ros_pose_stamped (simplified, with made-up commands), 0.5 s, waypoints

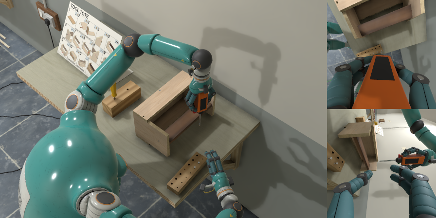R 503 -90 217, -2 100 1, 0 -1 100, 40, tips 0 -29 146, 12 28 147, -12 28 146. L 519 82 338, 1 -1 -100, 99 17 0, 35, tips 0 26 144, 12 -26 146, -12 -26 146. Base. Camera 120 -968 1605, 15 64 -76, 96 -27 -3
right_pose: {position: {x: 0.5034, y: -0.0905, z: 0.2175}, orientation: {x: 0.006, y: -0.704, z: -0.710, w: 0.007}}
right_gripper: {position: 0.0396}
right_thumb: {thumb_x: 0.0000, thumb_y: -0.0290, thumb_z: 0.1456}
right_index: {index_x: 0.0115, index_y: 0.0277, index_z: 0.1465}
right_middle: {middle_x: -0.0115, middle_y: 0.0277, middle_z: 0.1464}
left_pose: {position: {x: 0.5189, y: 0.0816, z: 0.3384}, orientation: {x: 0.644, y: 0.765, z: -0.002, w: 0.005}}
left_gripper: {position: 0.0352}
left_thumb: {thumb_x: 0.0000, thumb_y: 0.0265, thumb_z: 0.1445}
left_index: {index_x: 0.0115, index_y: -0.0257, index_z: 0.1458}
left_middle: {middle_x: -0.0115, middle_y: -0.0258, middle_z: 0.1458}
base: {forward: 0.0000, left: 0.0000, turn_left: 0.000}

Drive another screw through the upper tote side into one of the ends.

right_pose: {position: {x: 0.5034, y: -0.0906, z: 0.2173}, orientation: {x: 0.006, y: -0.704, z: -0.710, w: 0.007}}
right_gripper: {position: 0.0398}
right_thumb: {thumb_x: 0.0000, thumb_y: -0.0288, thumb_z: 0.1455}
right_index: {index_x: 0.0115, index_y: 0.0287, index_z: 0.1464}
right_middle: {middle_x: -0.0115, middle_y: 0.0278, middle_z: 0.1463}
left_pose: {position: {x: 0.5055, y: 0.0217, z: 0.2311}, orientation: {x: 0.581, y: 0.814, z: -0.004, w: 0.006}}
left_gripper: {position: 0.0199}
left_thumb: {thumb_x: 0.0000, thumb_y: -0.0098, thumb_z: 0.1273}
left_index: {index_x: 0.0115, index_y: 0.0032, index_z: 0.1348}
left_middle: {middle_x: -0.0115, middle_y: 0.0032, middle_z: 0.1354}
